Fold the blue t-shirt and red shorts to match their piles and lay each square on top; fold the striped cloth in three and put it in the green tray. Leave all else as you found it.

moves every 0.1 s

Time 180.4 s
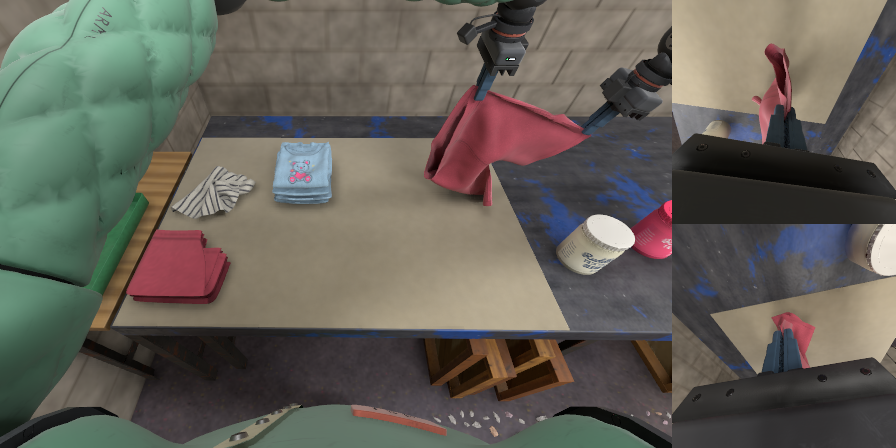C553 R652611405478597511498511401003e687553274 L578590407500599511501489599004e459519361 E500552

R473515484503500499500 L471519487503500500500e479508505
R475515484503501498500 L473519486503500500500e481508504
R478515483503501498500 L475519485503500500500e484508504
R478515482503501498500 L475520484502501500500e485509504
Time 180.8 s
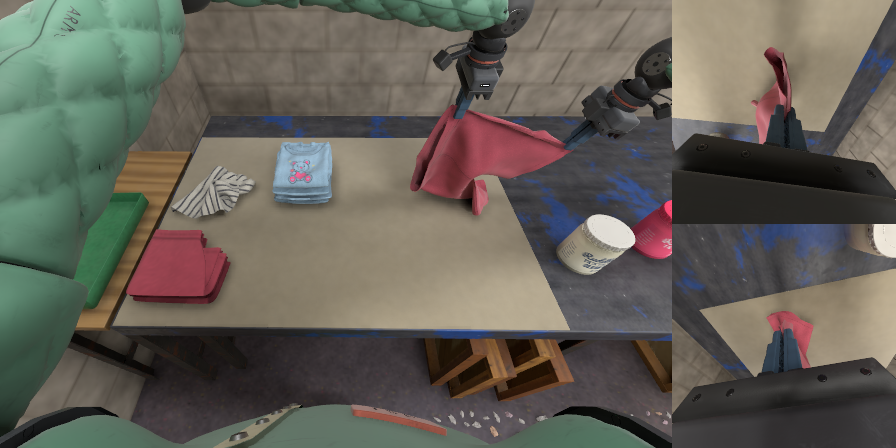C553 R642618398480597515497515401003e689554269 L569598402500599516501484599004e448519362 E500552

R479514480502502498500 L476520483502502501500
R478515479502502498500 L476521483502501501500
R478514479502502499500 L476520482503501500500
R479514478502502499500 L476520482503501500500
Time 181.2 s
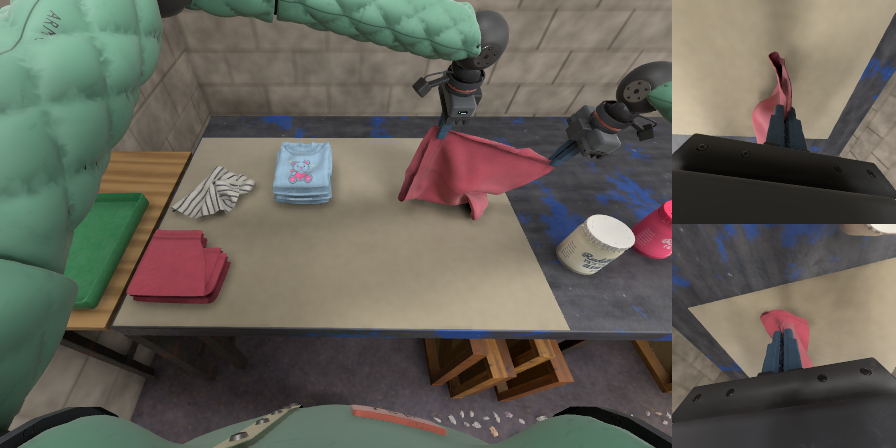C553 R634624391482597518495518402003e690555264 L560607396501598519503481598004e439520363 E500552

R479514477502502498500 L476520481502502500500e488508502
R479514476503502498500 L477521480502502501500e489506501
R480513476503502498500 L479519480503501501500
R481513476502502498500 L479521480503501501500
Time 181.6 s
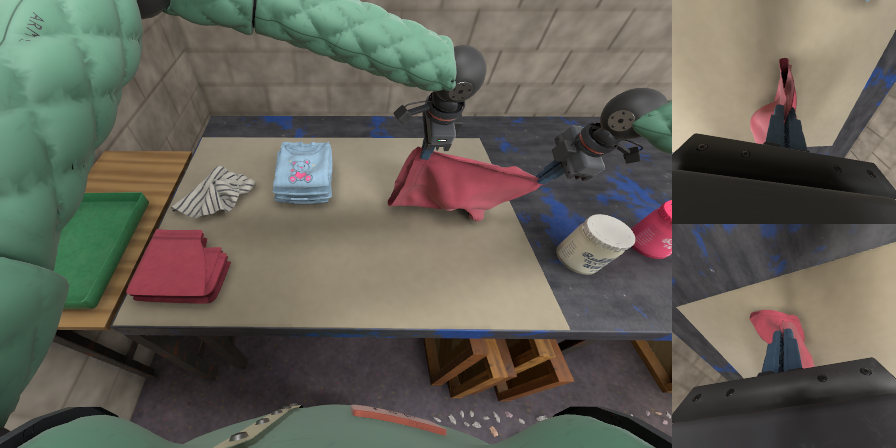C553 R626630382485596523492522403003e691555258 L552616388500597523505477597004e433520363 E500552

R481514476502501498500 L480520480502501500500
R481515475502501498500 L479521480502501500500
R482514475502502498500 L480521480502502501500
R482514475503503498500 L482521480503502501500e497509502
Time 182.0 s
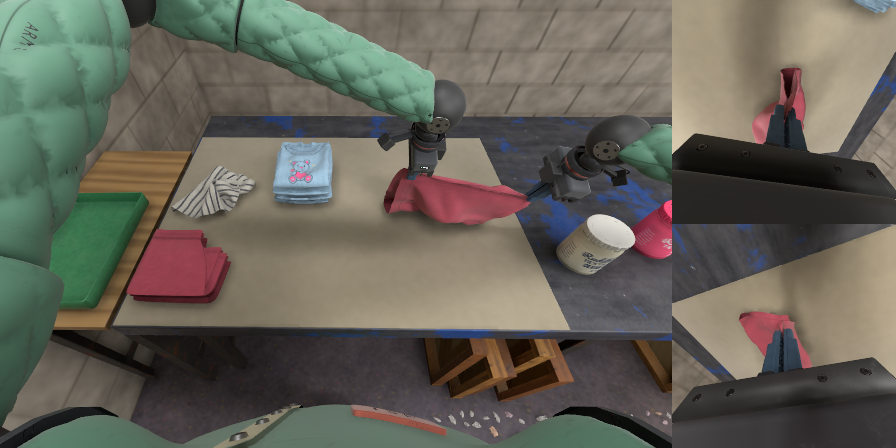C553 R619637373488596526491525404003e692556255 L544625381500597526508474596004e427523363 E500552

R483515475503503498500 L483521480503502501500e497509502
R484515475503502498500 L484521480503502500500e498510502
R485514475502502498500 L484522480503502501500e499511502
R485514475502502499500 L485521481e501511502
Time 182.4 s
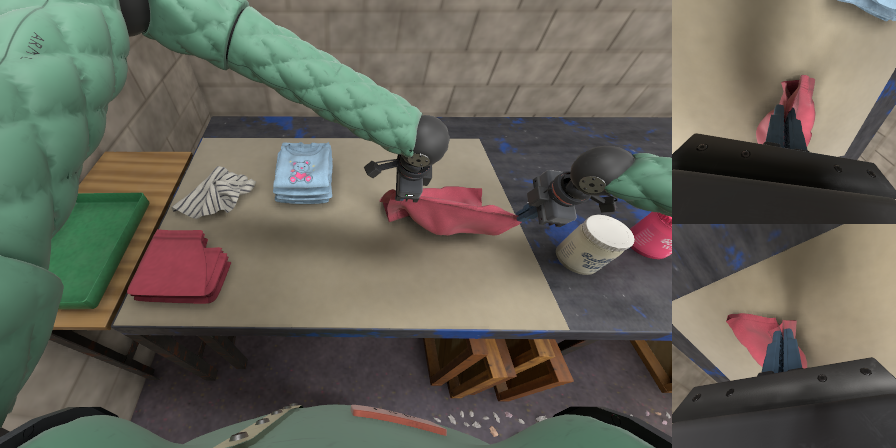C553 R613643363492595530488529405003e693557251 L538635373500595530511470595004e425526364 E500552

R486514475503502499500 L486522480502501501500e503511502
R487513475503502498500 L487520481503502501500e501512503
R487513475502502498500 L487520480503502501500e501515503
R487513476502502499500 L487519481503502500500e503514502
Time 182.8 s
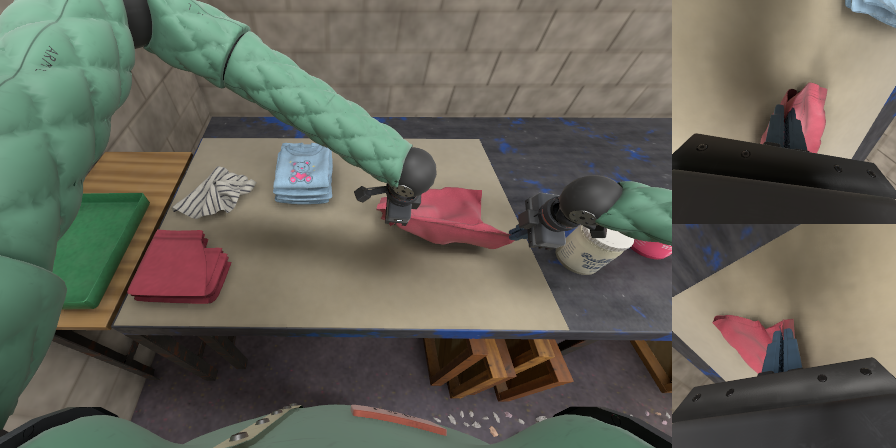C553 R608650353494594533486532406003e693557248 L533644366500594533513467594004e424530365 E500552

R487514476502502499500 L487520480502502500500
R489512477502502498500 L488518481503502501500
R489511477502502498500 L489517482
R490511478502502499500 L490516482502501501500
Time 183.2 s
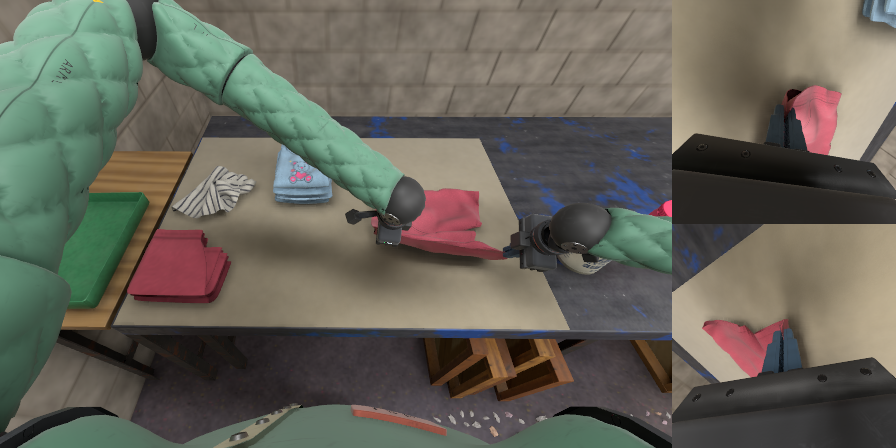C553 R604655344497593536484535408003e693558247 L529652359500593536515464592004e424534365 E500552

R490511478502502499500 L490515482502501501500
R491510479502502499500 L491514482502502501500
R491510480502502499500 L491513482
R491509480 L491512483502501500500e507511501
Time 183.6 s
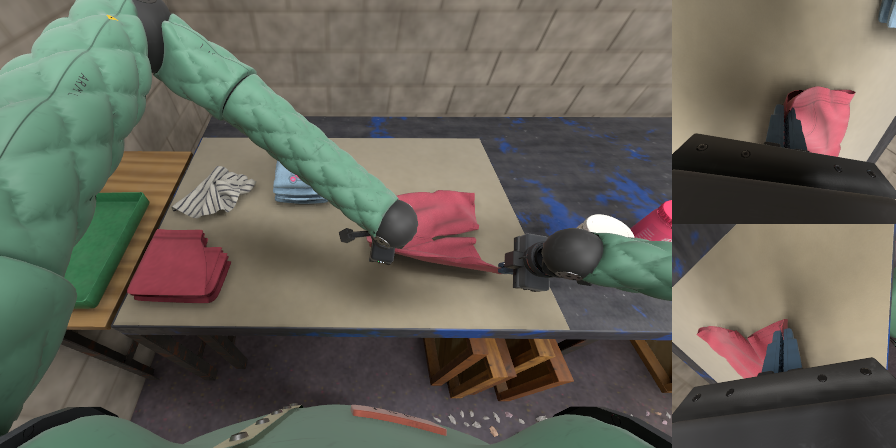C553 R600660336499592539482538409003e694559246 L525658352500592538518462591004e425539366 E500552

R492509480501501500500 L491512483502501500500
R493508481502502500500 L492511484502501501500
R493508482 L493510485501501501500
R493507483501501500500 L494509485501501501500
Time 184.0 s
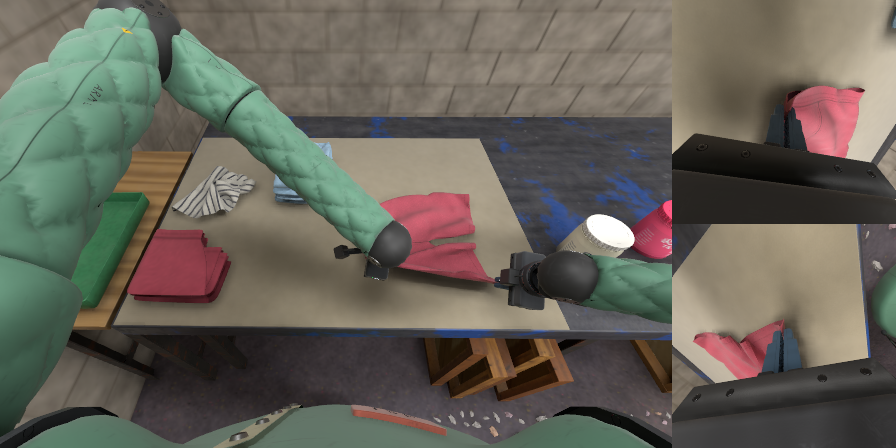C553 R597664329499591541480540410003e694560245 L523663346500591541519460590004e427543367 E500552

R494507484501501499500 L494509485501501501500
R494506484 L494508486501501501500
R495506485501501500500 L495507487501501500500
R496505487501501500500 L495506489501501500500
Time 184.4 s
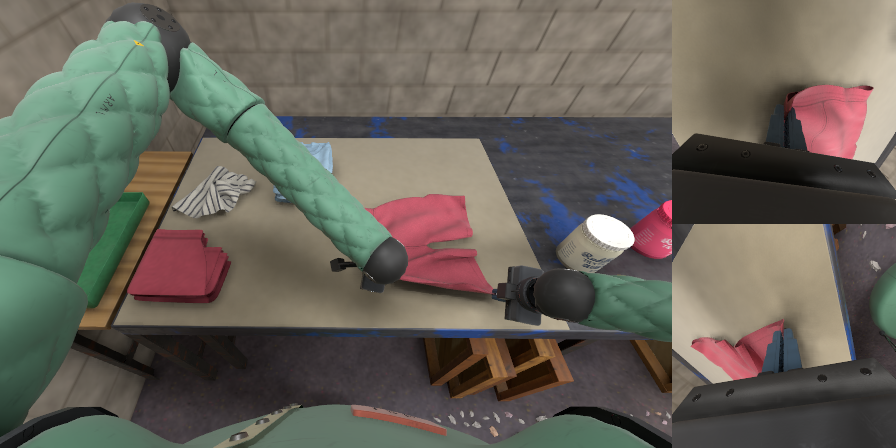C553 R596667324500591542479541411003e694561245 L521667341500591542521459589004e428547367 E500552

R497502491 L496503492
hold
R499499499
L499499499
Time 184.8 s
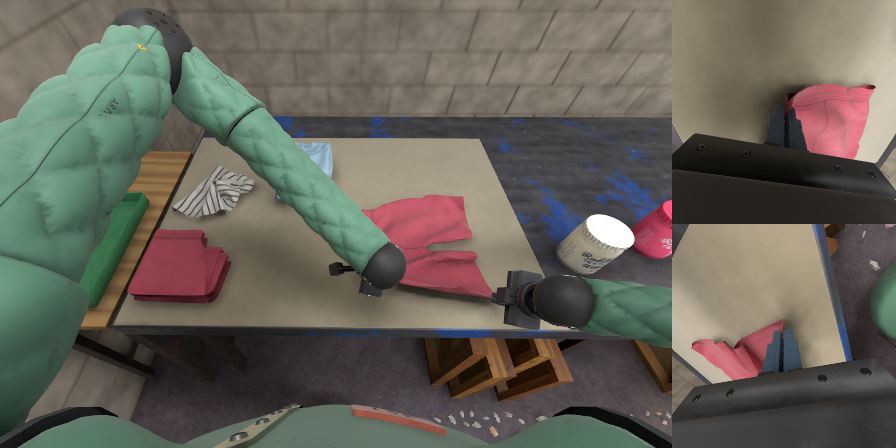C553 R595668322500591542479541411003e693562245 L521668339500591542521459589004e429548367 E500552

hold
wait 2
R499494500499500500500 L499497500
R499490501498499500500 L499494500498499500500
R499487502497499499500 L499492501497498500500e497492500
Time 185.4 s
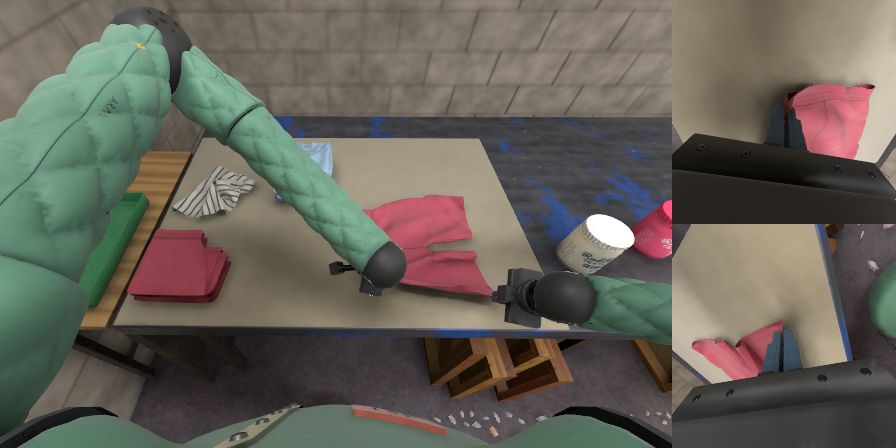C553 R595666322500591541479540411003e694561245 L521667339500591541521460589004e428548367 E500552

R499486503496499499500 L499491502496498500500
R499485504496499499500 L499491502496498500500
R500484505496498499500 L499490503496498499500
R500482507495498500500 L499489504495498499500
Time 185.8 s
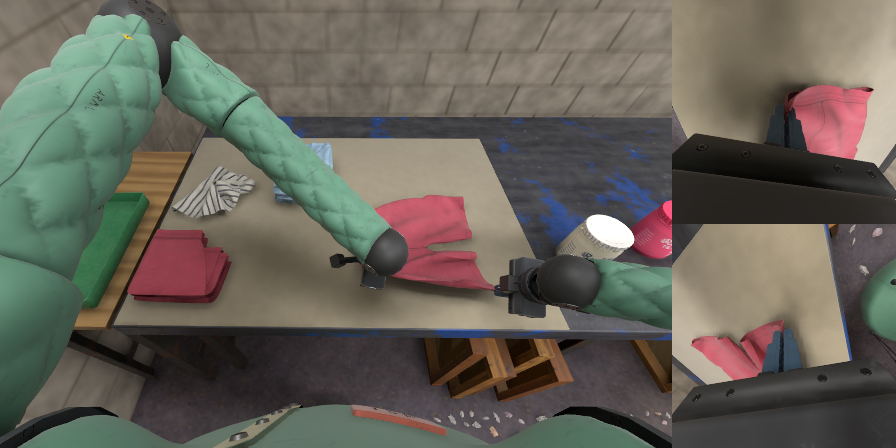C553 R595661324500593536481535408003e694560245 L521664341500593536518465592004e426545367 E500552

R500481509495498500500 L499489505495498499500
R499481510494498499500 L499489506494498500500
R499481512494498499500 L499489507494498500500
R499481514494498499500 L499488509494497499500
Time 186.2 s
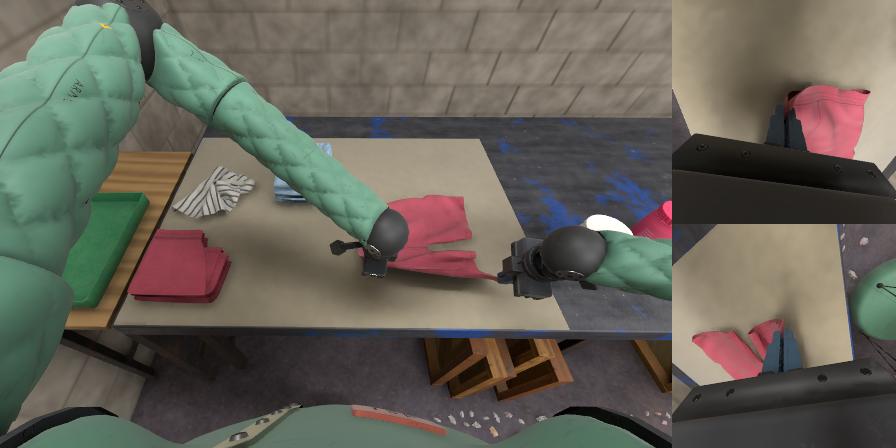C553 R595653329500596528484527405003e694559247 L521660344499596528515473595004e421541366 E500552

R500481516494498499500e498498519 L499488509494497499500
R499481519493497499500 L500488511493497500500
R500479523492497499500 L500489512493497500500e493494498
R499480524492497499500 L500490514493497499500e492495498
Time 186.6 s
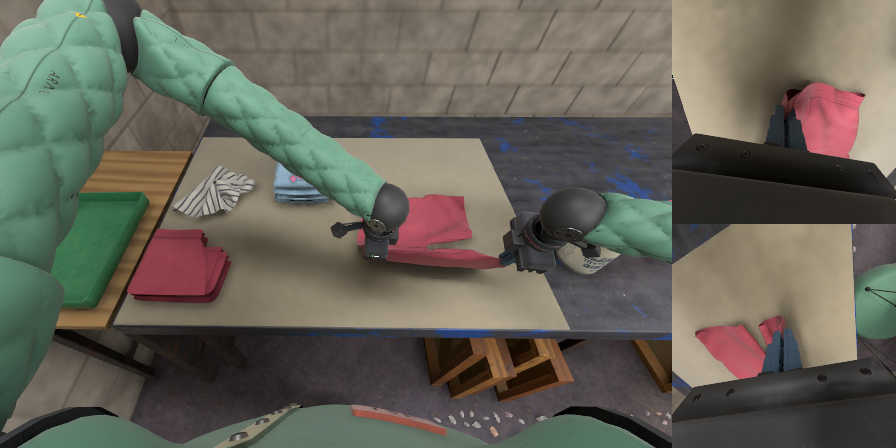C553 R595646337500598518488518402003e693558254 L521655348499598519511482598004e416538365 E500552

R499483524493497499500 L500490515492496499500
R499483528493497499500 L500490517492496499500
R500487529492497499500 L499492517492497499500
R499488531492497499500 L499493518492497499500
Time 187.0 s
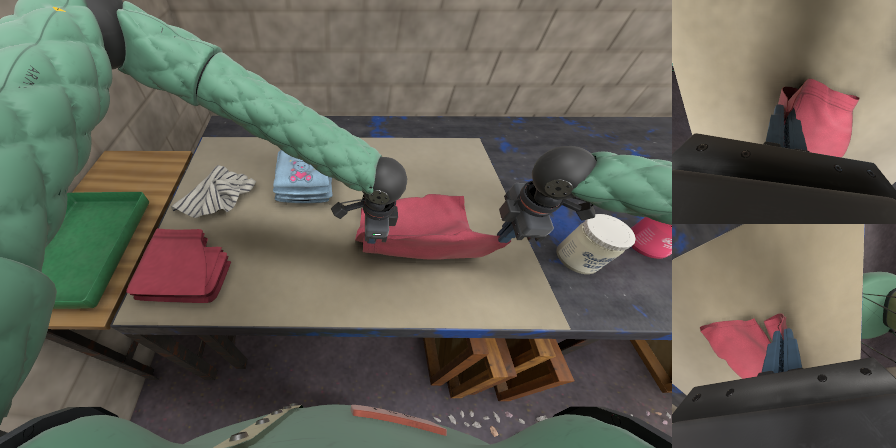C553 R595640348500600507492507401003e690558265 L522652355500600507506493600004e411537364 E500552

R500491532492497499500 L500495519492496499500
R500493533492497499500 L500497520492496499500
R500496534492497499500 L500498520492496499500e499511501
R499499534492497499500 L500499520492497499500
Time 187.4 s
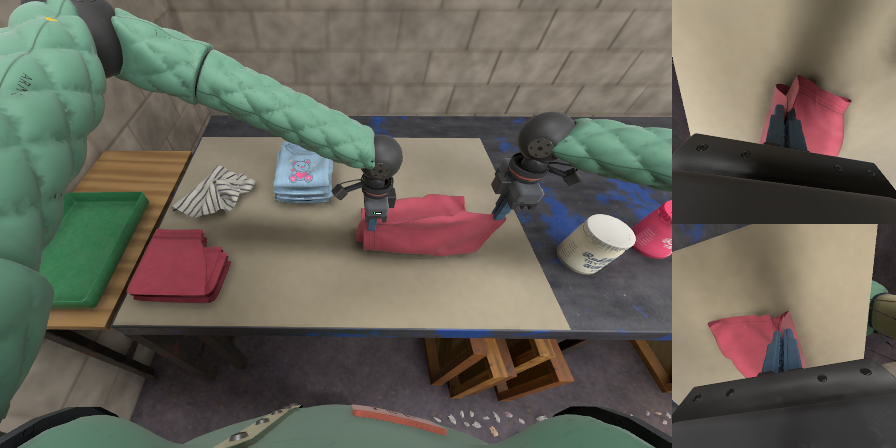C553 R596638362501600495497495400003e686559279 L522651364501600495500505600004e408540363 E500552

R499501533492497499500 L501500520492497499500
R499505533492497499500 L500504519492496499500
R500505533492497499500 L500503519492496499500
R500508531492497499500 L500505518492496499500
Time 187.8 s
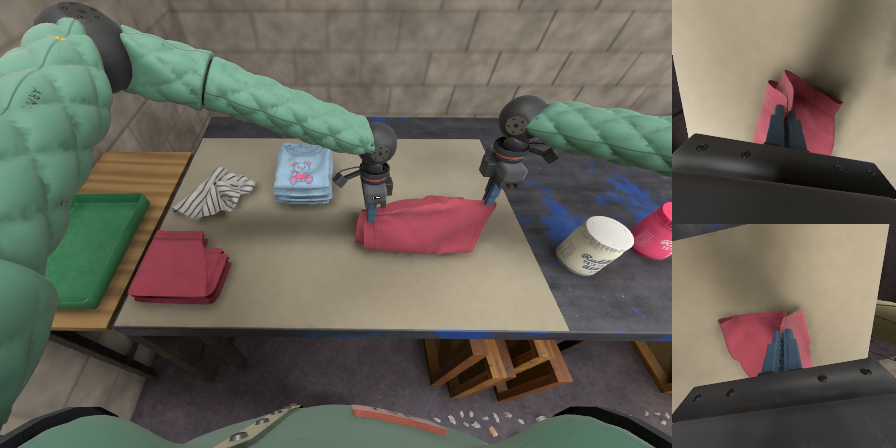C553 R596641376502599483501483401003e679561294 L523653372503599484496516599004e407547363 E500552

R499511530492497499500 L500506518492497499500
R499514528492497499500 L500507517492497499500e508519502
R500515526493497498500e476508536 L500508515492497500500
R500515524493497498500 L500508514493496500500
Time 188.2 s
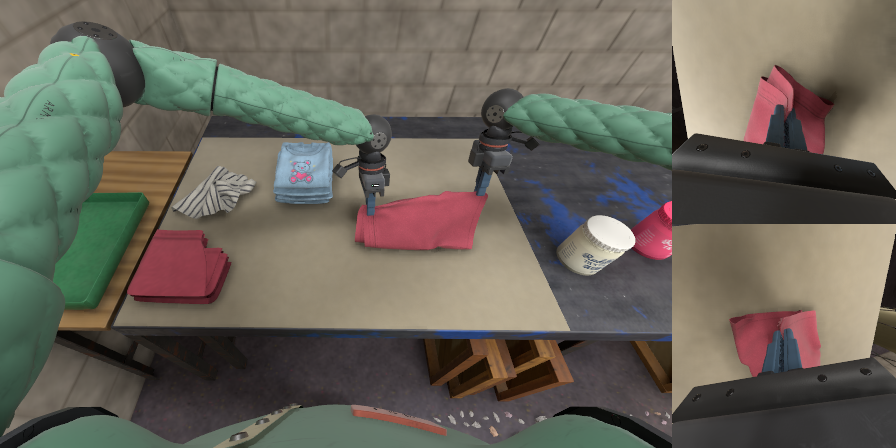C553 R596646388505596472505472404003e671564307 L523656379504596472491528596004e409552363 E500552

R500515522494497499500 L500509513494497499500
R499517520494497499500 L499511512493497499500
R499518517494498499500 L500510510493497499500
R499518515494498499500 L500510508494497499500
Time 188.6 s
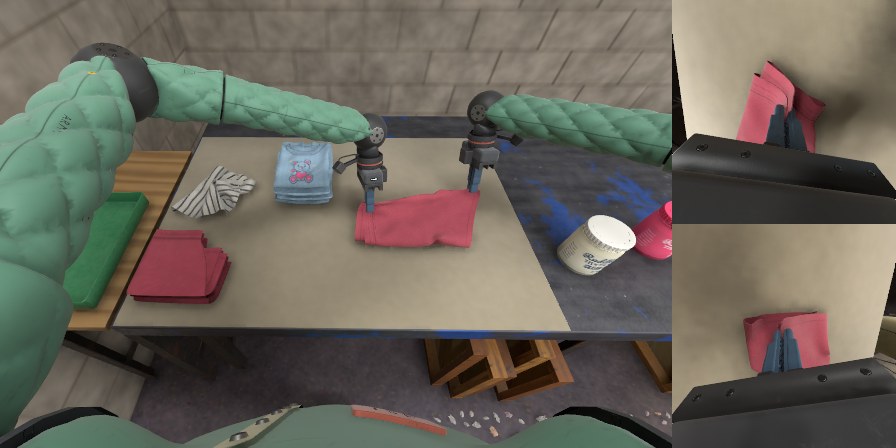C553 R597653396507593463508463408003e663567316 L523660384507593463487538592004e410560363 E500552

R500518513494498499500 L499510507495497500500
R500516510495497499500 L499509506495497500500
R499516509495498499500e476511523 L500508505495498499500
R499515508495498499500 L500508504495498499500
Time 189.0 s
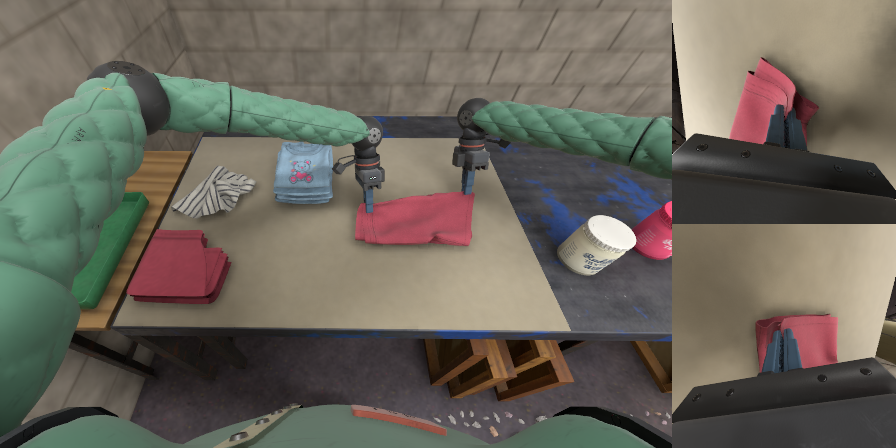C553 R597661401509589455510455411003e656571323 L524665387509589456484545588004e412566363 E500552

R499513507496498499500 L499508503495498499500
R499513504496498500500 L499508503496498500500
R500511503497498500500 L499506502496498500500e511511500
R499510502497499499500 L500505500497499500500
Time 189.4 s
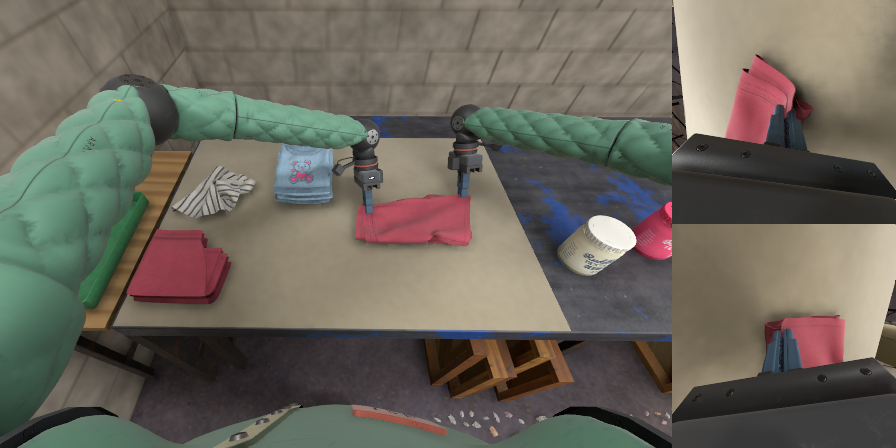C553 R597667404510586450513449415003e651574328 L524669389510586450482551584004e414570362 E500552

R499508501497499499500 L499504500497499500500
R499504500 L499502500
hold
hold
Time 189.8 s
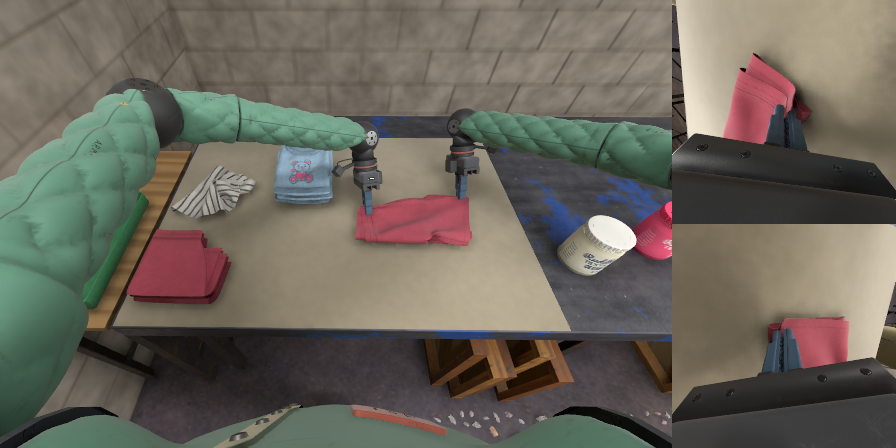C553 R597670405511585448513447416003e649576329 L524670389511585448481553583004e415572362 E500552

R499498499
L499499499
R499498499 L499499499
R499494498501500500500 L499496498502500499500
R499489497502501500500 L499493498503501499500
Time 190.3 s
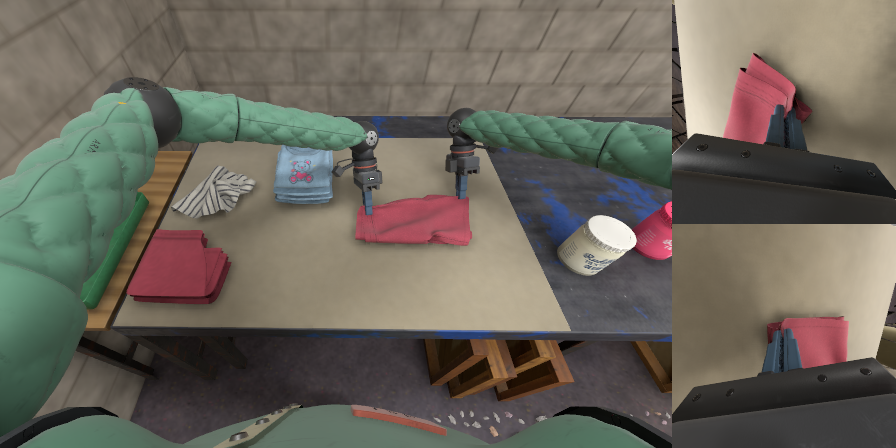C553 R597669404511585449513448416003e649576329 L524669389511586449482552584004e415572362 E500552

R499485495503501500500 L499491497504501500500
R500484493504501500500 L499491495504501500500
R500483492504501500500e505493497 L499489494505502500500
R499481491504502500500 L499489494505502500500
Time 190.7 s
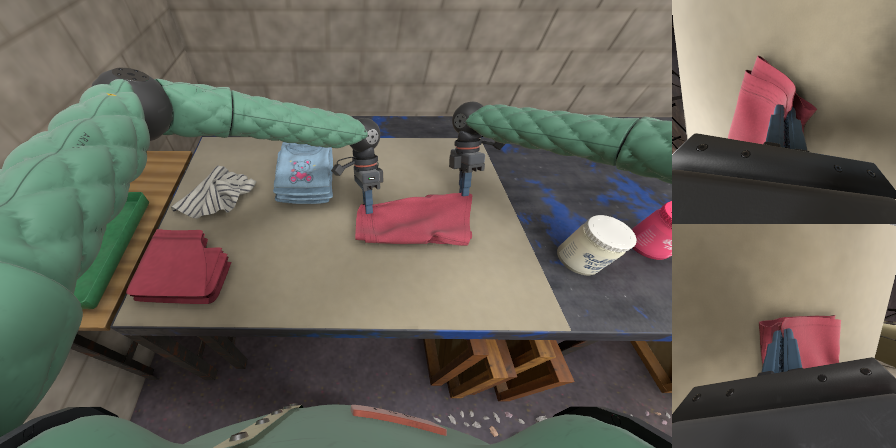C553 R597663402510588453511452413003e654572326 L524666388510589455484546587004e412568362 E500552

R499479490504502500500 L499487493506502500500
R499479488505502500500 L498488492506502500500
R499478485505502500500 L499486490507503500500
R499477482505502500500 L499486489508503500500e500487501
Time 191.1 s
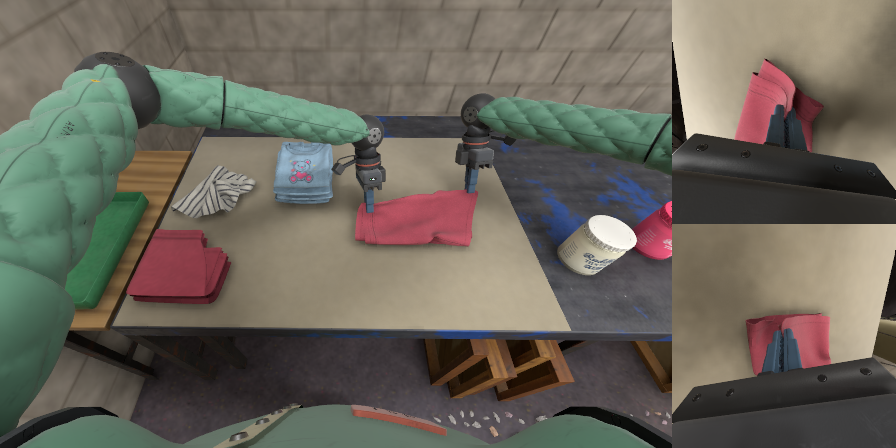C553 R597655397509591459509459409003e660568320 L524661384509592463487538592004e410562362 E500552

R499477480506503500500 L499486487508502500500e500485501
R499478478506503500500 L499487485508502500500e498485500
R499479474506503500500 L499488483508503500500e498487500
R499480472506503500500 L498488482508504500500e498486500
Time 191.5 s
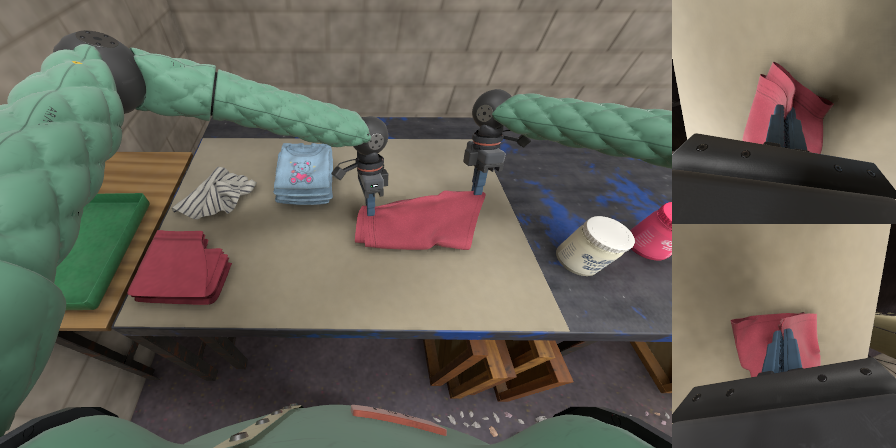C553 R597647388508594468505467406003e668563311 L524657379508596474490527596004e407554362 E500552

R499482468507503500500 L498489481509503500500
R498481467507502500500e517493475 L498489480509503500500
R498485464507502500500e516491475 L499491477509503500500
R498488463507503500500 L499493476510503500500
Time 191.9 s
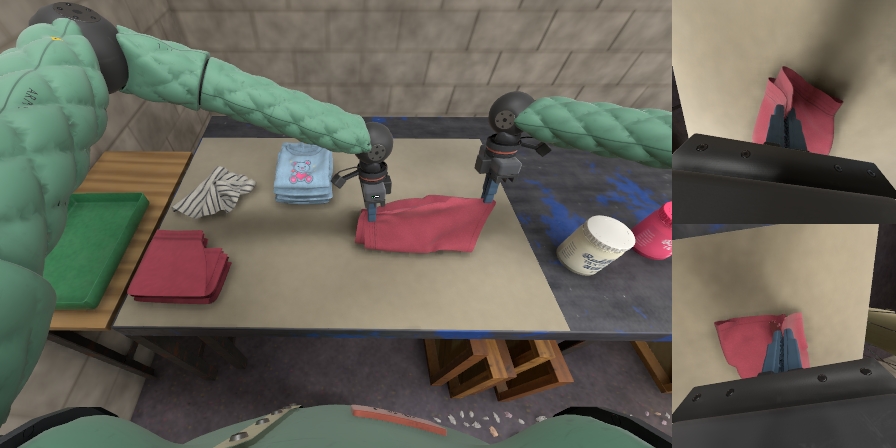C553 R596641374507597478502477403003e677560298 L523653371507599486495514599004e406546362 E500552

R499492462507503500500 L498495476510503500500
R499494461507503501500 L498496476510504500500
R499498461507503501500 L499498475509504500500
R498501460507503500500 L499501474509504500500e510493502
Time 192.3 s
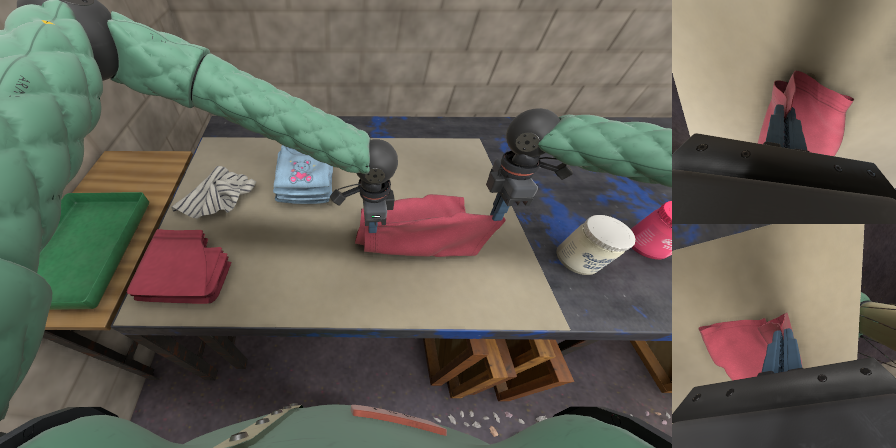C553 R596639359505599488497488401003e684559284 L523652361506600500500500600004e406541362 E500552

R498504461507503500500 L498502476510503500500
R498507462507503500500 L498503476510503500500
R499511463507503500500 L499506476509503500500
R499512465507503500500 L499507478509503500500
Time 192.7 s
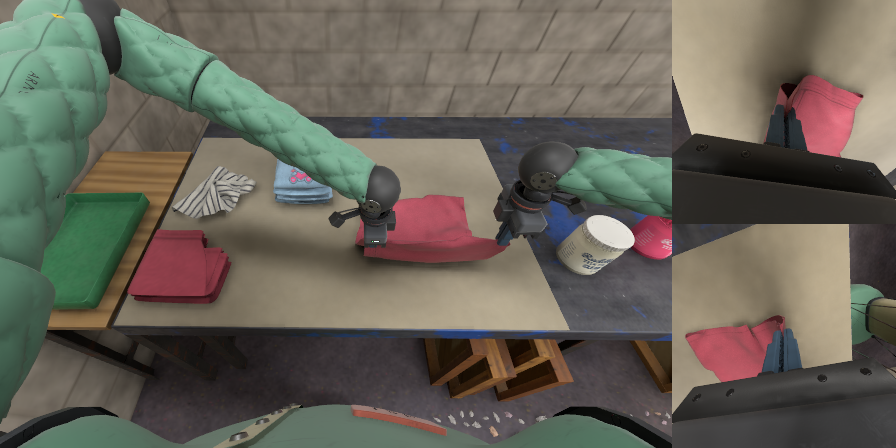C553 R596643344505600498493498400003e689560271 L523655352507599513504487599004e410539363 E500552

R499514468506503500500 L498508480509503500500
R498517470506503500500 L498509480509503500500
R499519473506502500500 L499510483509503500500e515508504
R499519475507502500500 L499511485509503500500e515509504
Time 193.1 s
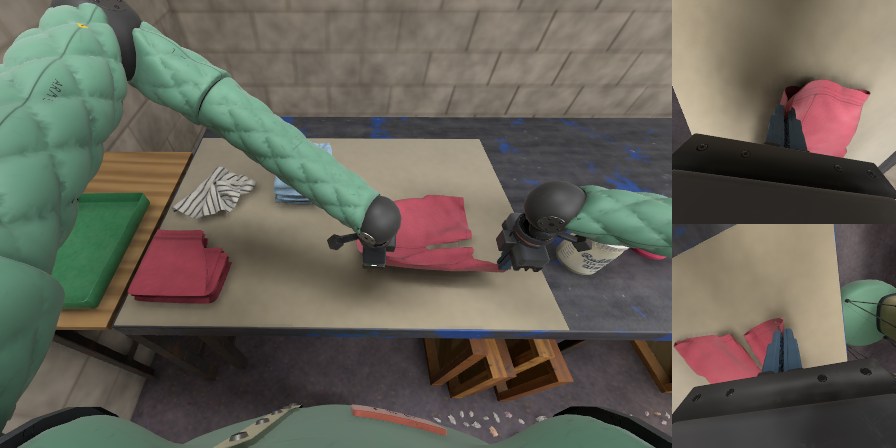C553 R596651333505600507489507401003e691561261 L522660345508596525508474596004e415542365 E500552

R499519478506502500500 L499511486508503500500e515512503
R499519480506503501500 L499511487508503500500e513513503
R499518484505503500500 L498511489507502500500e514514502
R499518486505502500500 L499510491507502500500
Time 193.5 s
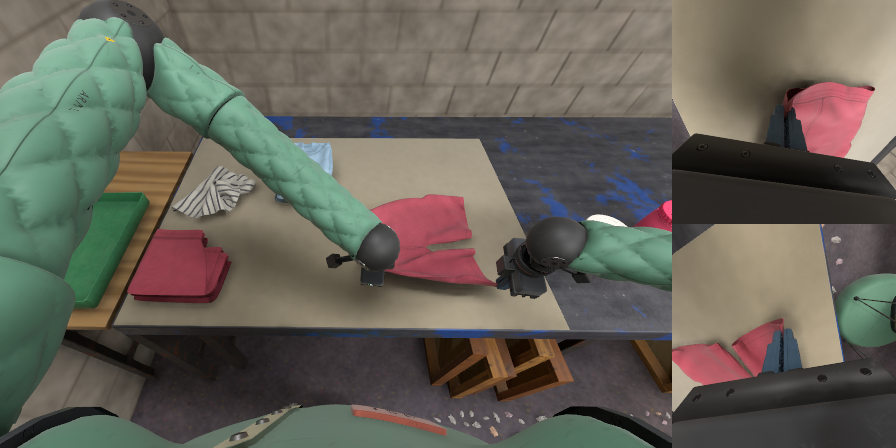C553 R595659326505599514486515402003e692562255 L522664340509593535511464593004e420546366 E500552

R499517489505501500500 L499509493507502500500
R500517490505502500500 L499510494506502500500
R499515492504502500500 L499508495505502500500
R499513494503501500500 L499507495505502500500
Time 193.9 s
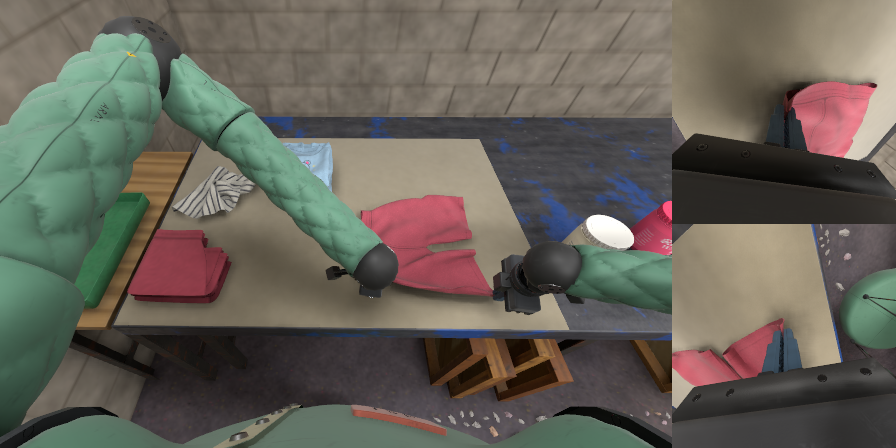C553 R595666322505598520483521404003e692563253 L522668339510590542514457589004e424551367 E500552

R499512494503501500500 L498506496505501500500
R499510496503501500515 L499505497504501500515
R499505499 L499502500
R500500502 L499499502
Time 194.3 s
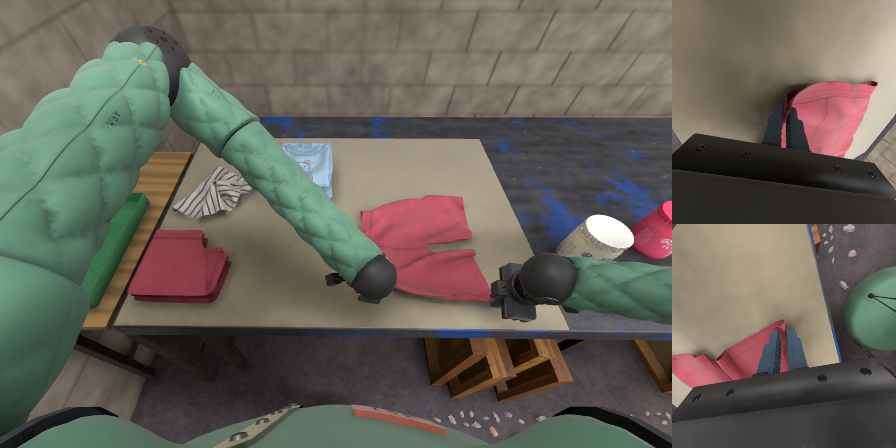C553 R595670322505597523483524404018e692564253 L522670338510588546515453587017e426554367 E500552

R500497504 L499497503
R500497503 L500496503
R499498502
hold
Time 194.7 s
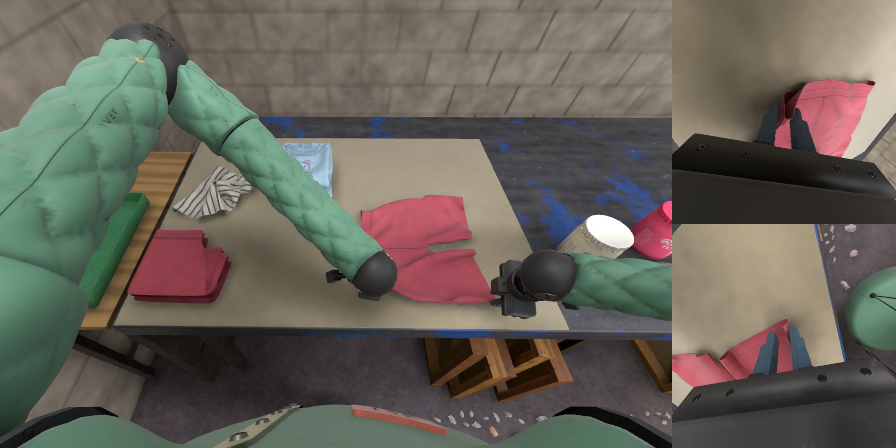C553 R596670323505597523483524404018e692564254 L522670339510588546515453587019e425553367 E500552

hold
hold
R499494497 L498493496
R499489495 L498487493
R499486495 L497482490
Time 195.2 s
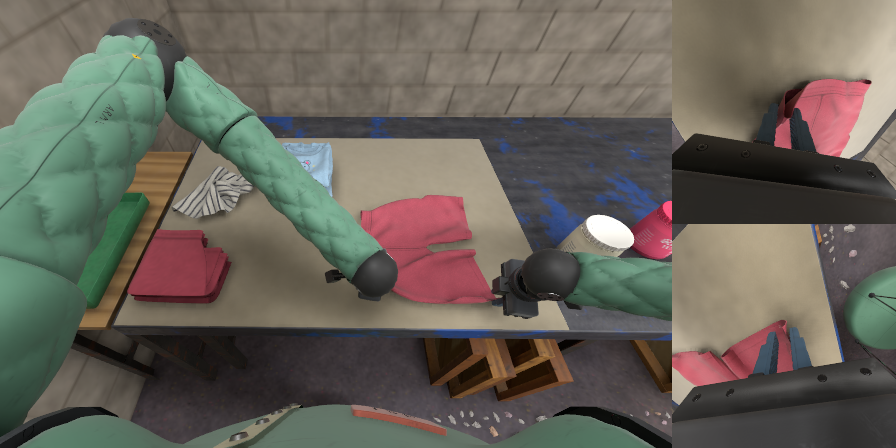C553 R596667322505597523483524404018e692564253 L522666338510588546515453587019e425552367 E500552

R499485495 L497482489e502487500
R498486496500501500500 L497484491e503487500
R497487498500502500500 L498487494499498499500
R497489500500504500500 L498491496498494498500
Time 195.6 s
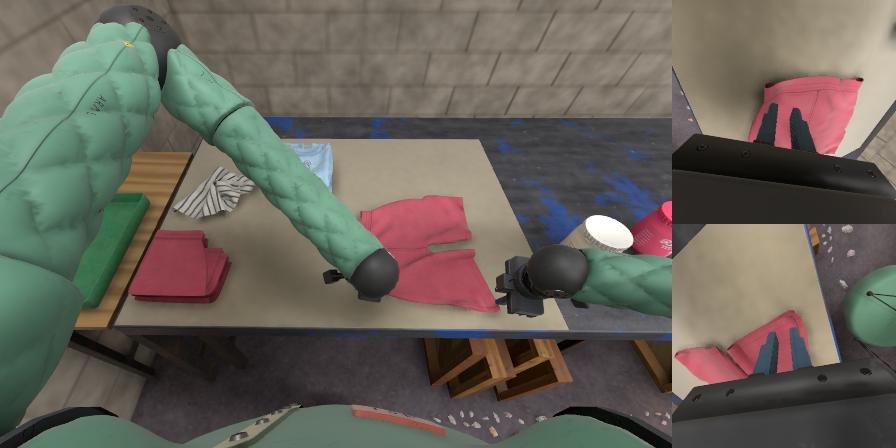C553 R595663321506597523481524405018e693562251 L521661335510589545513454588019e425547367 E500552

R495491502499506501503 L498495496497491498503
R492491505498508502500 L498495496496489498500
R490491507498509502504 L498495497495488497500
R488491509499510502500 L498494498495487497500
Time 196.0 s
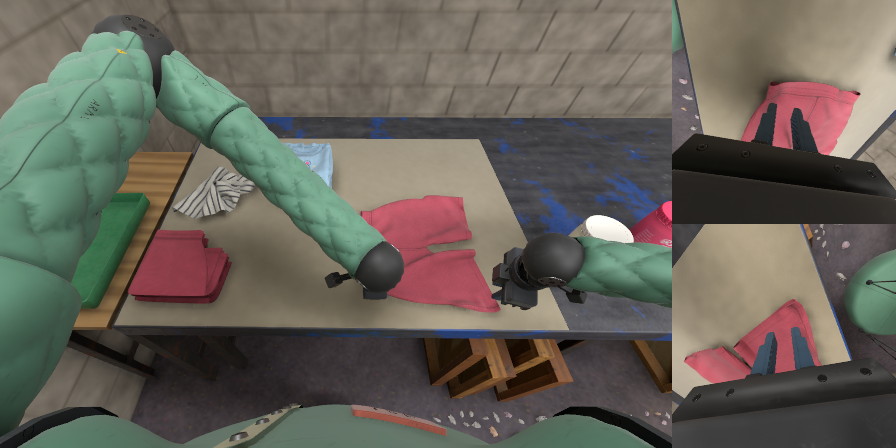C553 R592659324506598520469521407022e692563254 L521659334507591541497459591022e421550366 E500552

R485490512499511502500 L498495498495486497500e493507500
R481491515498511503500e493505532 L499495497495486497500
R479491518498511503503 L498496497495486497503
R477491521498511503500 L498496497495485496500
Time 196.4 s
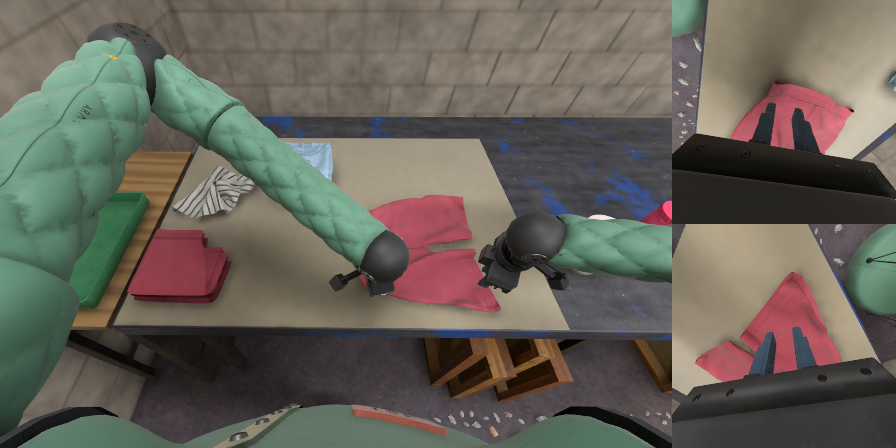C553 R585656331505598517454517413025e690564265 L520657333503594535477466591025e418553366 E500552

R474493523498511503500 L498497498495484496500
R473493525498511502500 L499496498495484496500
R471493526498512503503 L499497497494484496503
R470494527498513503500 L498497498494484496500
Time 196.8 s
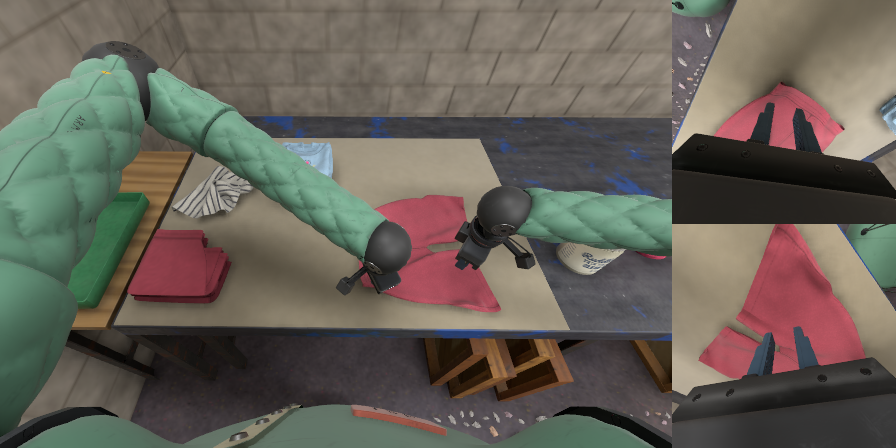C553 R574653341503599513439512421028e684568281 L520656332501596528455475586028e414559365 E500552

R469495527498513503500e479507544 L498498498494483496500e489512497
R469495527498512503500 L499498498494483496500
R471496526498512503503 L499498499494484496503
R472498525498513502500 L499499499495484497500
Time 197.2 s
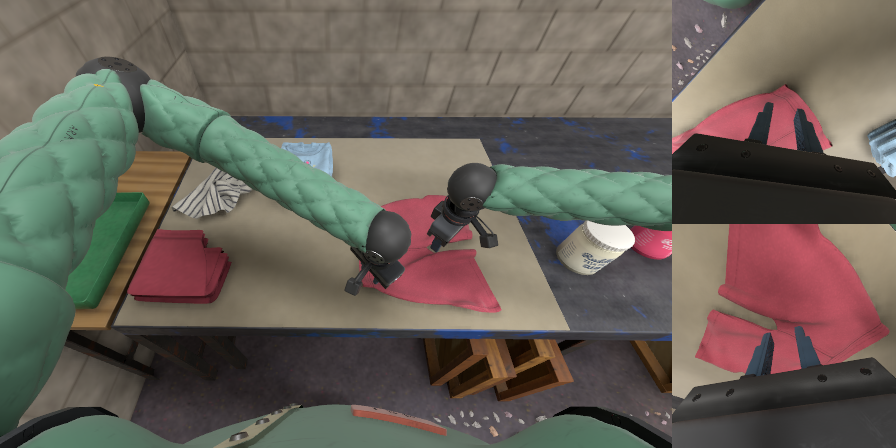C553 R562652352501600509426507433031e676571298 L520656332500598520435485574031e409564363 E500552

R473498524499513501500 L498499499495483497500
R474499523499513501500 L499499499496484497500
R475501522499514500504 L498500499496485497504
R474502522499514499500e473507534 L499501500496485497500
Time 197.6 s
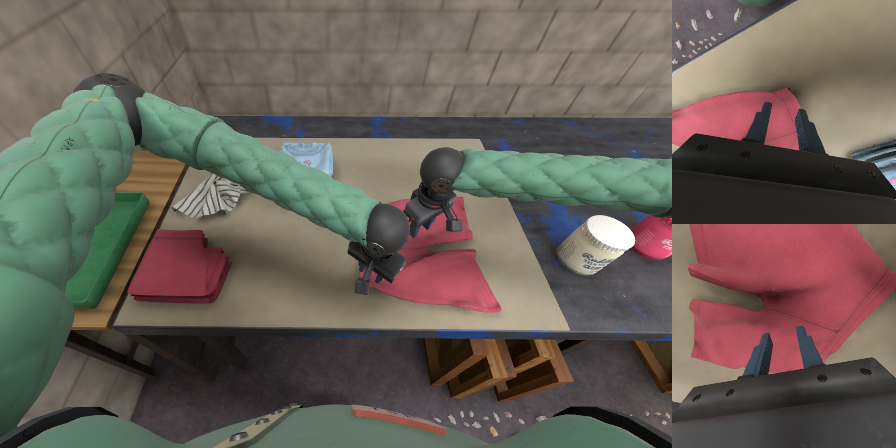C553 R552653362502600507414506449035e667575311 L520656332500599513419492558035e405569361 E500552

R474502522499513499500e473508531 L498502500496485497500e491510497
R475503522500512499500e474510528 L499502501497486497500
R476504521500512500503e473510526 L499502501497486497503
R476505520499512500500 L499503501497487498500
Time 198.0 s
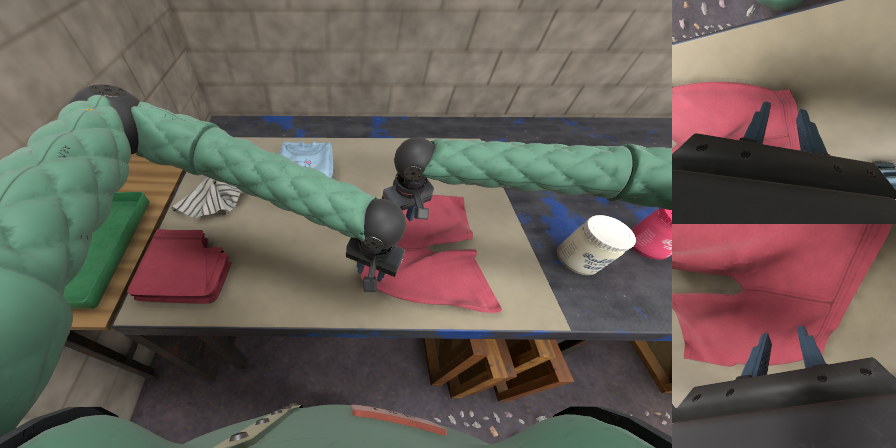C553 R542655372504600505406506465038e656578322 L520658333502600508408498540038e402573360 E500552

R477505520499512499500 L499504501497487498500
R478506519499511499500 L499503501497488498500
R478505519500511499500 L499503501497488498500
R479505517500510500500 L499503502497489498500
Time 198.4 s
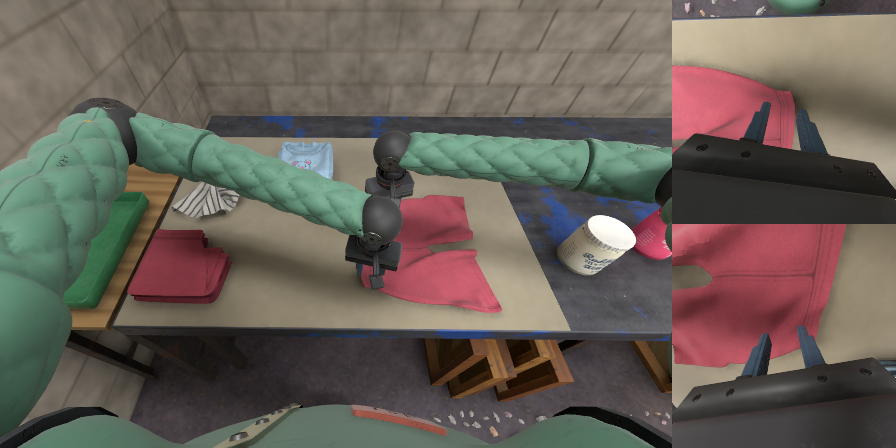C553 R533658380506600503402507481038e646582331 L520659333503600504403502524038e399578358 E500552

R481505516500509500503 L499504501498490498503
R482506515500509500500 L499504501498490498500
R483506514500508499504 L499503501498491498504
R485505512500507499500 L499503501498492498500
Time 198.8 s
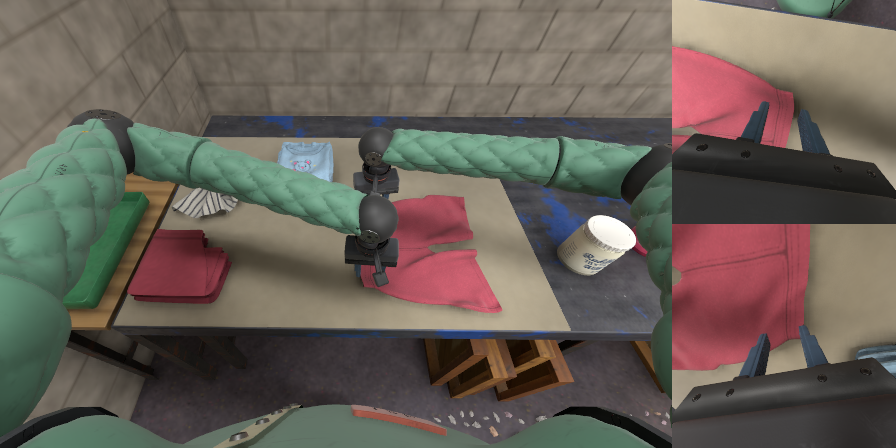C553 R526661386507600501401507493042e638585336 L520661335505600502401505510042e397582356 E500552

R485504512500506500500 L499502501498493498500
R487504510500506500500 L499502501499493499500
R488503508500505500500e483504510 L499502500499494499500
R494501505500503500500
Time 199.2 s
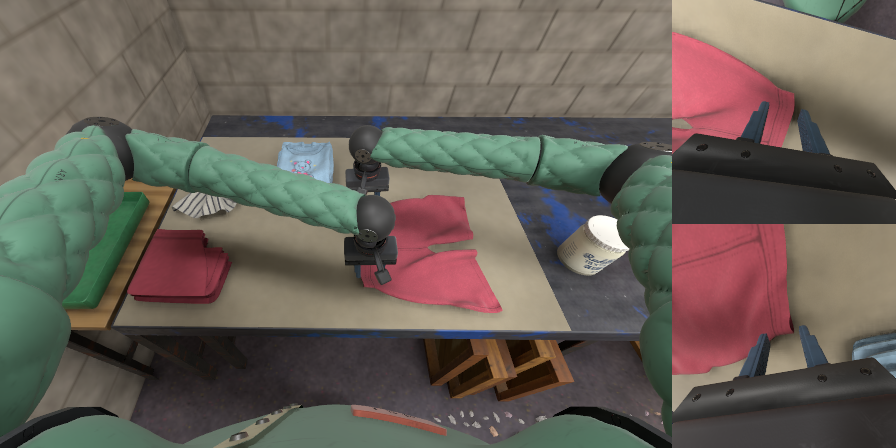C553 R522663390507600500400507500042e632587340 L520663335507600500400507501042e395585354 E500552

hold
R499499499
hold
hold
L499499500
